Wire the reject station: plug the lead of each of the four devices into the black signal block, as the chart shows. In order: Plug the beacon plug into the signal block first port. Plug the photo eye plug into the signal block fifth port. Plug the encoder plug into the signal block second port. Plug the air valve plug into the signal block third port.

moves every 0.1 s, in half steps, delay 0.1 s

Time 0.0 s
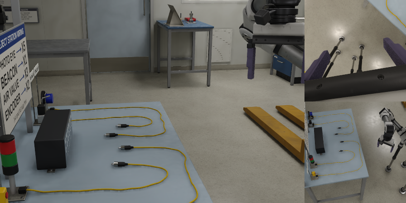C517 R571557457499599489416505554110e582537545

hold
B501498500
B502492500
B504484500
B507476500
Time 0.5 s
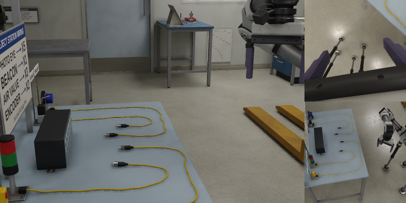C517 R569557460499599490416505553110e580537547

B509469500
B509465500
B510463500
B510462500
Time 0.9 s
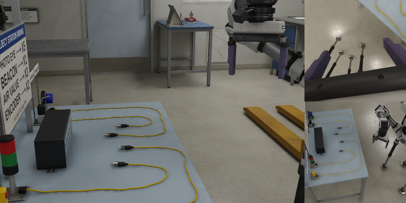C517 R559557472499599489416505553110e571537559

B510464501
B509467501
B508472500
B506479500
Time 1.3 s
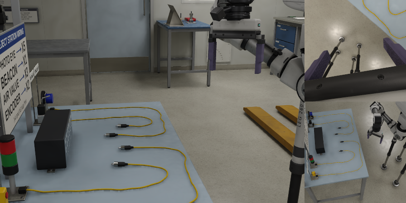C517 R549557484499599489416505553110e561538571

B504486500
hold
hold
hold
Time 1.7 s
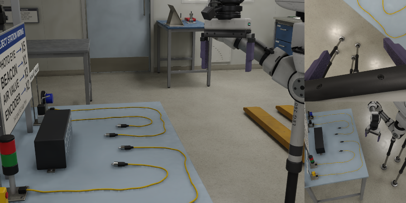C517 R547557486499599489416505553110e559538574

hold
hold
hold
R496502499500502500500
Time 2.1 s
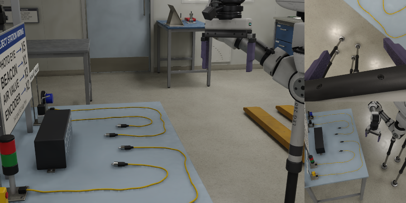C517 R547557486499599489416505553110e559537573

R484512500501508504500
R466524501499518508500
R448536501499528510500e501510510
R430550505500534514500e499516510
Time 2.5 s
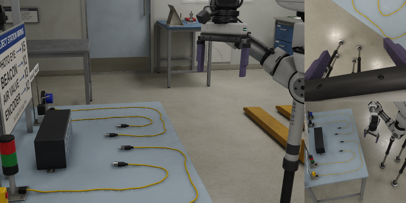C517 R542561486495599490421502561110e559538574

R417562511498540518500e504518516
R406570521497546523500e507520519
R397578530497548527500e509520521
R394584538496548531500e511522523
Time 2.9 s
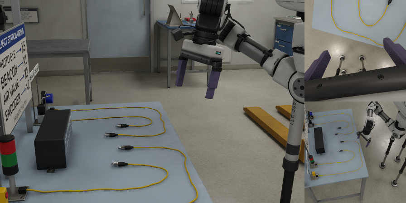C517 R520577490475597494448492585110e560543578

R395586546497546535500e511526525
R402586551495542537500e511528523
R412586554493538537500e516526526
R424584552491530536500e518526526
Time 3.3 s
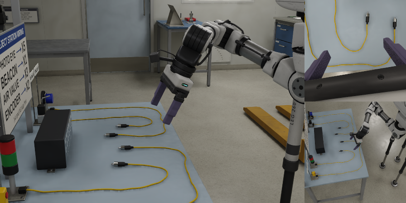C517 R501594500454589502477486596110e561547582

R438578549490524534500e518528526
R451574545490518530500e517528524
R467570537490512528500e517526522
R480562529489506524500e517522518
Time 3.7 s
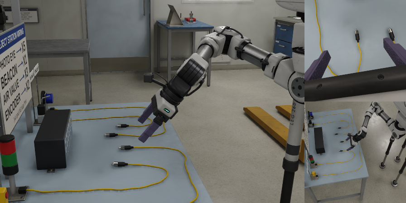C517 R487613511434575505498491600110e566554588

R490554519490502519500e517520520
R498548514490500513500e514518514
R501540508491498509500e512514513
R503530506493498507500e509512509
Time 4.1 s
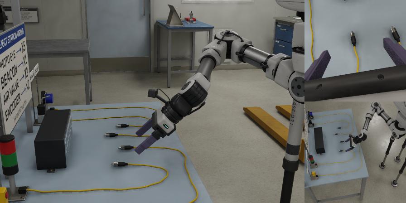C517 R486624514426567501499498600110e569558591

R504520503e504508503
R502510502498500502500e502504502
hold
hold
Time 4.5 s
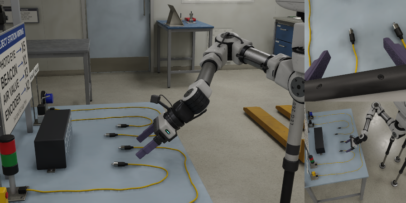C517 R487626515424565499499500600110e569559592

hold
R490508497500500500460
R479516493500500500460
R471524492500500500460
R467526494500500500460
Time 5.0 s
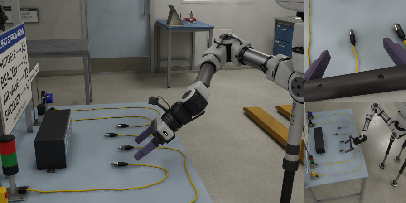C517 R484628514424565499499500600104e568561591

R467528492500500500460
R467528494500502500460e476518485
R467526496500502500472
R469524498
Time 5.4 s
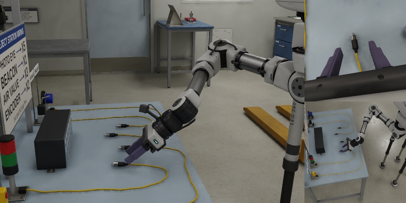C517 R477634513424565499499500600047e562566588

R478520499
R486512500
R494506501
R498502500
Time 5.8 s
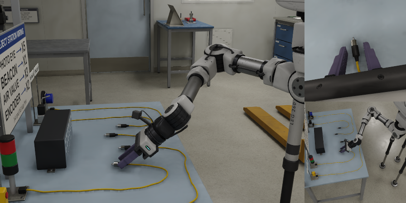C517 R472638512424565500500500600033e559569586

hold
hold
R500498500500500500467
hold
hold
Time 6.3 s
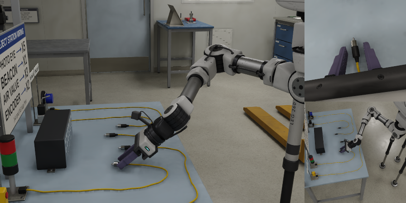C517 R472638512424565500500500600033e559569586

hold
hold
hold
hold
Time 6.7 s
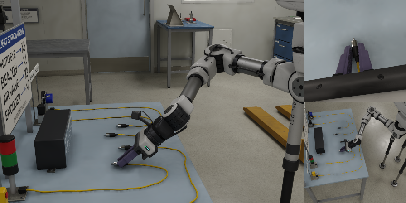C517 R472638512424565500500500600013e559569586

hold
R496492501
R488480500
R472464504500496500500e497472492
R453454510500492500500e499460492
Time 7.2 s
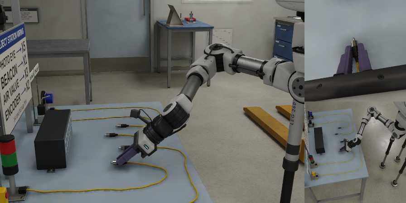C517 R470636512424565500500500600012e559568586

R436456519500490498500e499462492
R425474528500488498500e494472489
R421488529500486498500
R426496518500488500500
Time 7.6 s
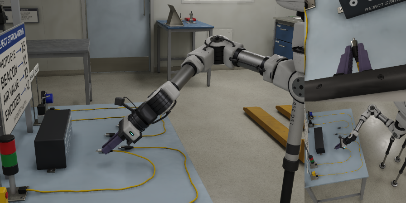C517 R455628517425566494491500600012e558560583

R436500506500492500500
R448502501
R460502499
R473502497
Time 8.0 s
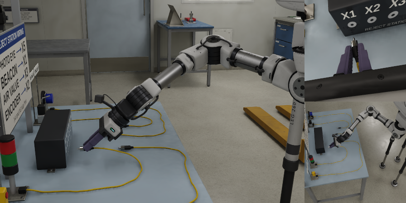C517 R442628519426567490486500599012e552561578

R486502498
R494502499
hold
R500500500
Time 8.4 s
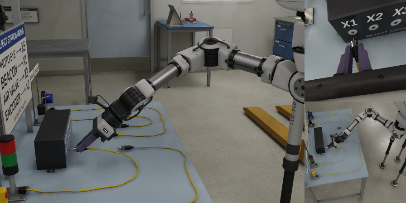C517 R439628518426567490486500599012e551562576

hold
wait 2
R496500501
R492498499
R492498499
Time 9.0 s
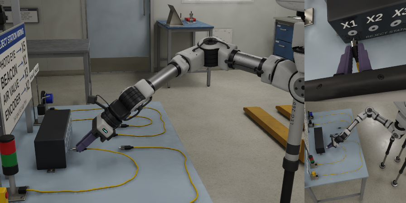C517 R438628518426567490486500599012e551562576

R492498499e495496493
R492498499e495496493
R492500499e495496493
R490500499
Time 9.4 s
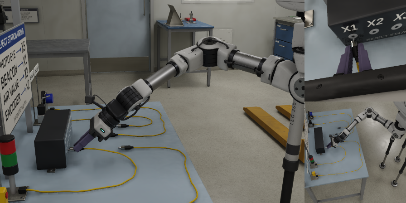C517 R437628518426567490486500599012e550561575

R490500499
R490500499
R490500499
R488500498
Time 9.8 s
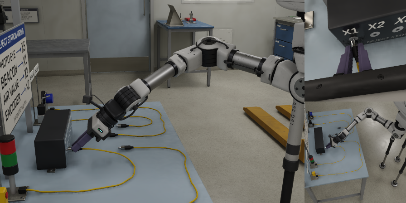C517 R435628518426567490486500599012e549561573

R486500498
R484500498
R482500498
R484500498
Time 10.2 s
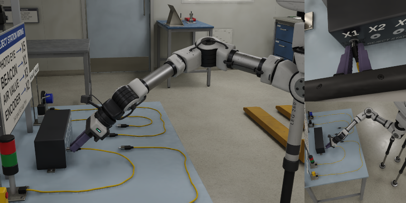C517 R434628518427567490486500599012e548561572

hold
hold
R496500501
R502500502
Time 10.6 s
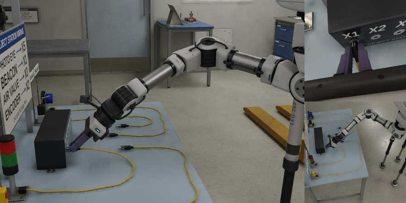C517 R434628518427568490486500599012e548561572

hold
hold
R502500500
hold
hold
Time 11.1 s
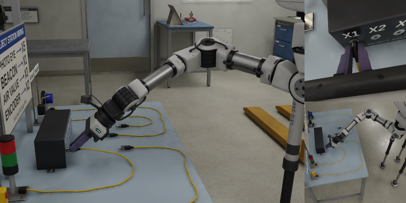C517 R434628518426566490486500599012e548562573

R502500502500500500521
hold
hold
hold
hold
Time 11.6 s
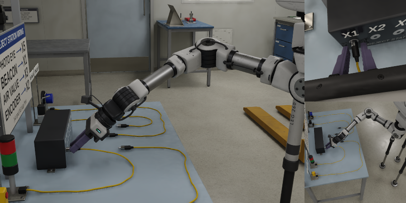C517 R434628518426566490486500599031e548562573

hold
R506494499
R516484502
R533472508
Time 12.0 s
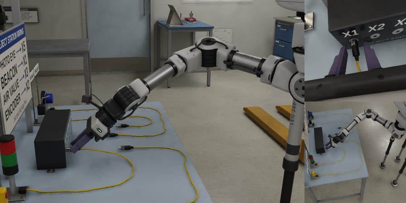C517 R435627518426566490486500599033e549561573

R552466515
R570472525e552466545
R579484536e561470550
R586498543e570480555
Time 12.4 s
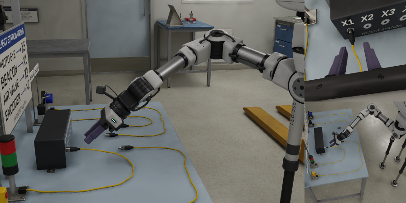C517 R450620523426566490486500599033e560554583

R589508547e574490555
R587512549500502500500e576498553
R587514549e579500550
R587514547498500500500e583502546
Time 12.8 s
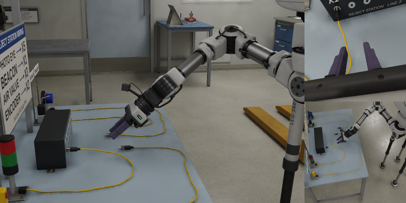C517 R469622534425566491487500599033e577553595

R583512546e584502539
R574512541500500500500e577500530
R561510532e566502524
R546508524500500500500e550500515
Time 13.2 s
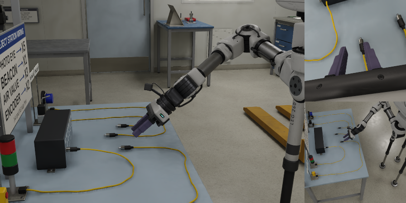C517 R485625542425566490487500599033e594553602

R531506518e536498509
R518504512e521500505
R508502503e508500503
R502500500
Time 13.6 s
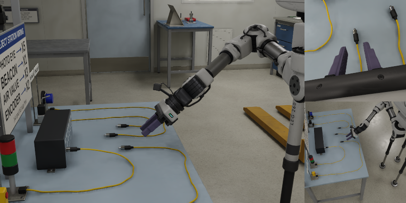C517 R490625545425565490487500599033e599553604

hold
hold
R486510500
R471524498
R459536495500502500500
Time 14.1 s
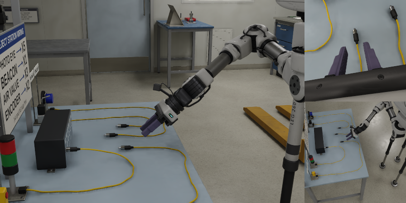C517 R488627545425565490487500599033e596556604

R451542496e453540494
R453540496e455536492
R463534495e465530493
R473524497e475522493
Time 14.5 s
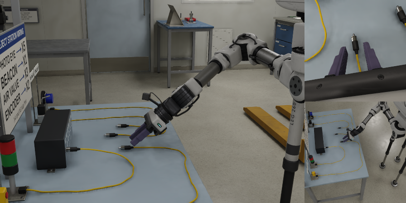C517 R478635544425566491488500599033e586564602

R482516498e485514496
Re494508499
hold
hold
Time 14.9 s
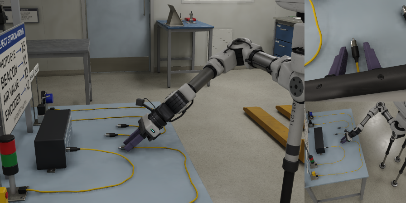C517 R475638544425566491488500599033e584566601

hold
R500500500500500500466
hold
hold
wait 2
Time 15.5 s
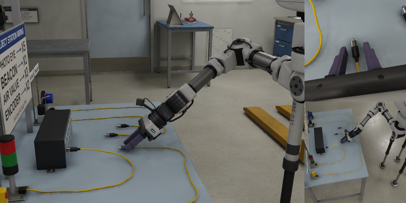C517 R475638544425565491488500599033e584566601

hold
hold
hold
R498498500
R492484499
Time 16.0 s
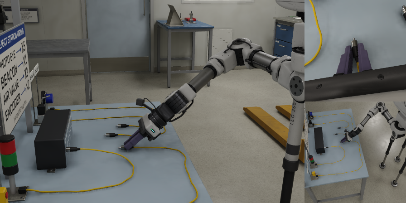C517 R475638544425566491488500599012e584566601

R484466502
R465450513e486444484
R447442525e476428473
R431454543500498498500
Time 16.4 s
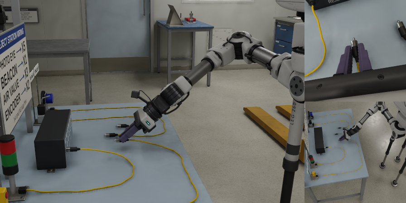C517 R467628546425566491488500599014e581555598

R421472559e468464472
R416486566e463494477
R417494559500500500500e456504476
R421500545e450516474
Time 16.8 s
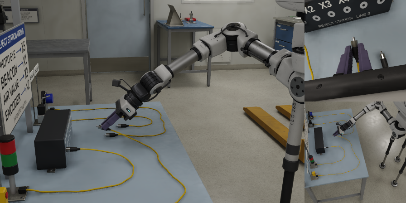C517 R450624559426566490487500599013e572550592

R427508530
R438514516
R450514505
R466512499
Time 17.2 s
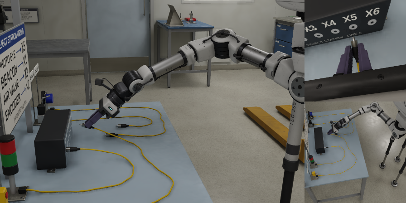C517 R436626563426566490487500599013e563558587

R477508497
R490504499500498500500
R498502500
R500502500
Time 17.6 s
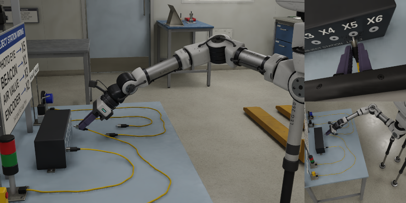C517 R433627563426566490486500599013e561561586

hold
R500500500502500498500
R498500500503500490500
R496500501502500484500
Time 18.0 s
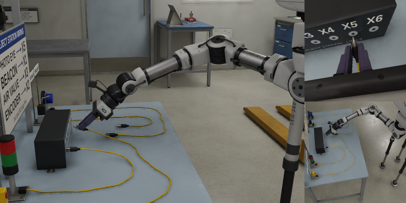C517 R433627563427567490486500599013e561561586

R496502499501500480500
R496500501503500479500
R496500499503500479500
R496500501503500479500
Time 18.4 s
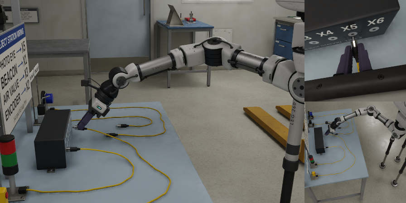C517 R432627563438578491486500599013e556562582

R496502501503498479500
R496500501503498479500
R496500499502500488500
R494498499
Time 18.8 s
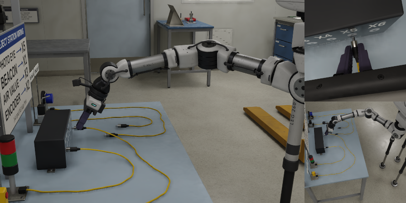C517 R431628563450586492485500599013e550564576

R492500499
R490500499
R488500500
R488500500
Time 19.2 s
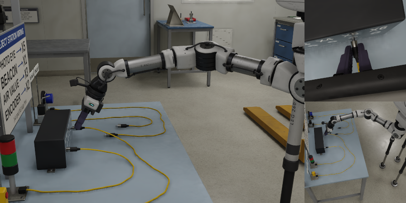C517 R429628563451587493485500599013e548565572

R486500500
R486500498
R482500498
R480500499
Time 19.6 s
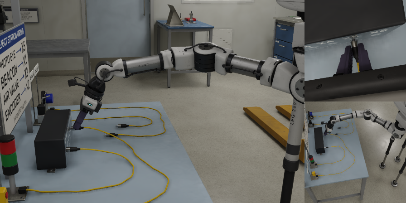C517 R428627562452587493485500599013e546566570

hold
hold
R494500501
R500500502
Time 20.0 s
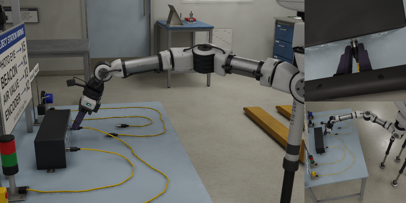C517 R428628562452587493485500599013e545566570

R502500502
hold
hold
R502500500500500500521
hold
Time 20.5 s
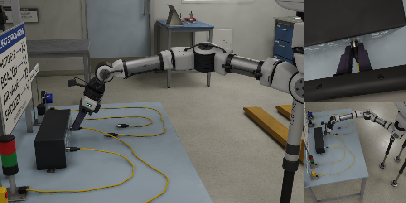C517 R428628562450586493486500599013e547566571

hold
hold
hold
hold
